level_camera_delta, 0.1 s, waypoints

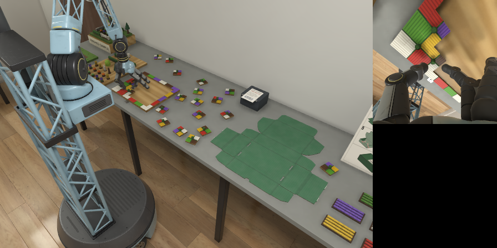R -377 938 1416, 0 100 0, 100 0 4, 32, tips 0 -28 176, 30 119 162, 0 27 178, -30 118 162. Base. Camera 999, -2 66 75, 100 2 0

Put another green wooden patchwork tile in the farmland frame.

R549497461500500500501t500500500i500505495m500501500r500506495 B499500500
